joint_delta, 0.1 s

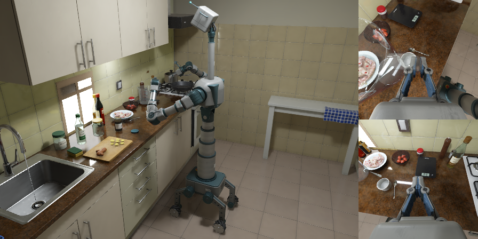R joints 50 65 -20 128 -121 78 35, 521 -310 1193, 83 18 -53, 20 -98 -1, 0. L joints 58 25 -39 116 -117 84 5, 504 -2 1109, 38 -64 -67, -87 -49 -4, 8. Torso joints 384. Base. Camera -755 2043 1892, 41 -82 -40, -89 -45 0

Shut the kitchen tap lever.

R499501501500501499500501 L501499499501498501500492 B501563510
